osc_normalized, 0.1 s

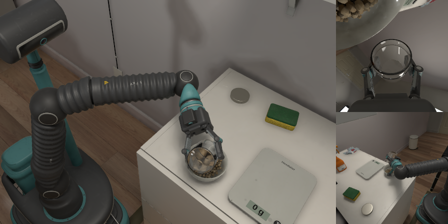R 539 235 125, 78 -60 -21, 60 59 54, 67. Camera 714 -133 765, -41 50 -76, 76 65 2

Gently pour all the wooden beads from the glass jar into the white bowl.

[-0.018, 0.001, 0.000, 0.051, 0.026, 0.000, -0.19]
